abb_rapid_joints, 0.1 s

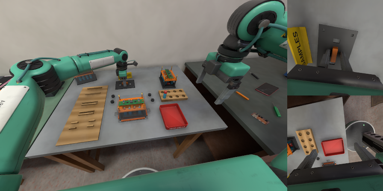R joints 123 68 -89 130 -59 106 -23, 372 -297 215, -1 0 -100, -100 0 1, 110. L joints 97 11 -103 62 102 -83 -41, 723 43 16, 0 0 -100, -100 0 0, 30. Torso joints 523. Base. Head -8 45. Camera 135 -13 457, 70 -10 -71, -14 -99 0
T_ROB_R: MoveAbsJ [122.8,67.7,-88.5,129.9,-59.2,105.9,-23.3], vmax, fine, tool0;
T_ROB_R: g_MoveTo 110.0;
T_ROB_L: MoveAbsJ [97.1,11.2,-103.2,61.7,101.6,-83.0,-40.8], vmax, fine, tool0;
T_ROB_L: g_MoveTo 29.7;
Set_torso [522.8];
Set_base [0.0,0.0,0.0];
Set_head [-8.3,44.7];

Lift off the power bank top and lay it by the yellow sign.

T_ROB_L: MoveAbsJ [97.1,11.0,-103.1,61.5,101.7,-83.2,-40.9], vmax, fine, tool0;
T_ROB_L: g_MoveTo 30.0;
Set_base [0.2,0.1,0.0];
Set_head [-8.1,44.6];
